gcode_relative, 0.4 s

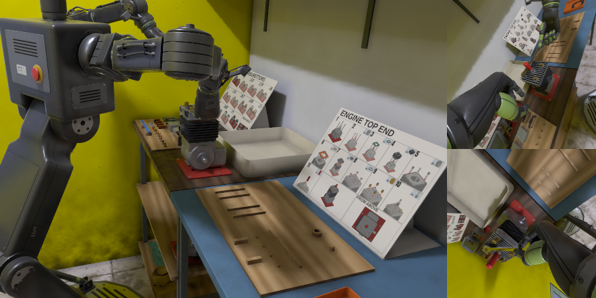R 336 -265 260, 52 82 -23, 0 -27 -96, 0, tips 20 39 124, 17 48 124, 6 46 62, -11 43 55, -22 42 51. L 394 -21 343, 1 1 -100, -35 94 1, 10, tips 15 -29 124, 15 -65 126, 6 -44 74, -10 -40 66, -22 -39 60. Base. Camera -565 -1021 559, 75 56 -35, 61 -79 4

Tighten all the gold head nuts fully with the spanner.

T1 G91 G1 X-2.3 Y3.2 Z0.7 A0.0 B-0.2 C-1.6 S0.2
T2 G91 G1 X0.0 Y0.0 Z0.0 A0.0 B0.0 C0.0 S9.6
